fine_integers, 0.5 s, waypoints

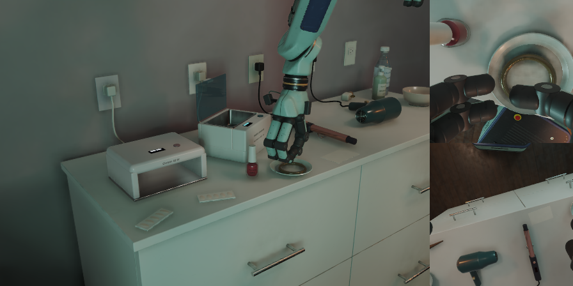R 532 28 418, 0 0 -100, 0 100 0, 152, tips 0 -92 177, 15 90 178, -15 90 178. L 560 405 44, -8 11 -99, 57 -81 -14, 13, tips 0 20 159, 15 -16 160, -15 -16 160. Camera -333 818 457, 91 -23 -35, -26 -97 -3
53152,2760,41849,32,31414,10,15230,0,-9175,17672,1517,9013,17823,-1517,9012,17823,56014,40512,4422,-28692,-9110,616,1295,0,1984,15896,1517,-1567,16045,-1517,-1556,16019

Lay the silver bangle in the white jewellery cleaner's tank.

53141,2737,41864,32,31413,12,15230,0,-9174,17672,1517,9011,17824,-1517,9011,17824,56046,40502,3133,-28700,-9097,599,996,0,1777,15889,1517,-1568,16006,-1517,-1558,15980
